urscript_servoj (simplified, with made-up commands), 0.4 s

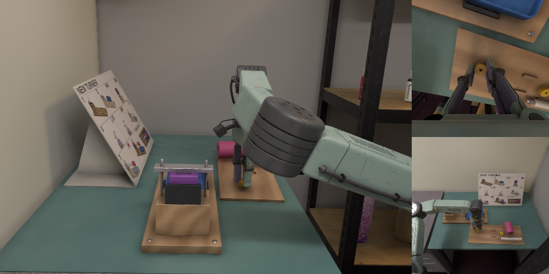R joints -21 109 79 109 69 94 -110, 584 -268 38, 0 0 -100, 34 -94 0, 23. Torso joints 607. Base. Camera 636 628 392, 5 -96 -27, -100 -6 3
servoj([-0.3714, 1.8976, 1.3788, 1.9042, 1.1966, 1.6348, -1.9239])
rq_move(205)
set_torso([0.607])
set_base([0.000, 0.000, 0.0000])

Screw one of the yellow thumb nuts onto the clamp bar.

servoj([-0.4837, 1.9513, 1.2285, 1.9365, 1.1974, 1.6688, -2.2150])
rq_move(231)
set_torso([0.609])
